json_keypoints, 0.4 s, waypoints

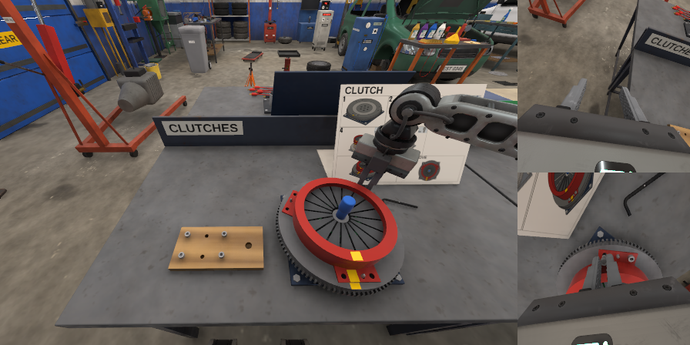R 434 -276 96, 0 0 -100, -64 -77 0, 11. L 344 531 228, 76 6 -64, 8 -100 0, 60. Base. Head 0 44. Camera 122 0 440, 72 0 -70, 0 -100 0
{"right": {"points": [434.0, -276.0, 216.1, 443.9, -263.9, 96.1, 423.8, -288.0, 96.2]}, "left": {"points": [252.5, 523.2, 305.3, 347.3, 491.0, 228.1, 340.6, 570.6, 228.0]}, "base": [0.0, 0.0, 0.000], "head": [0.000, 0.769]}

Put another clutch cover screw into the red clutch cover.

{"right": {"points": [433.8, -276.9, 213.3, 439.9, -269.1, 93.3, 427.1, -284.5, 93.3]}, "head": [0.002, 0.769]}
